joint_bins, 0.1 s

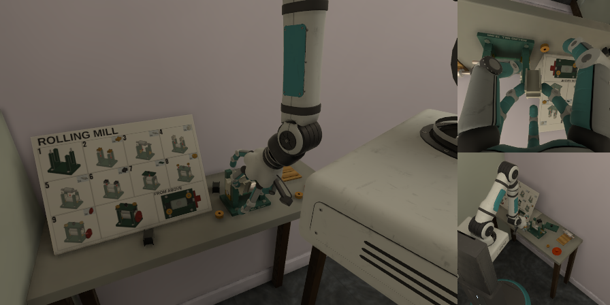R joints 5 47 139 -6 -45 -33, 496 -23 947, 62 1 -78, 66 54 53, 67, tips 0 -42 147, 76 -25 147, 11 14 146, -37 51 147, -19 -7 146. Torso joints 870. Base. Camera 45 405 1364, 68 -57 -46, -64 -77 0

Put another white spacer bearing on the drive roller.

135 118 126 129 146 128 84 128 128 128 128 128 128 128 128 128 128 128 128 128 128 128 128 128 128 128
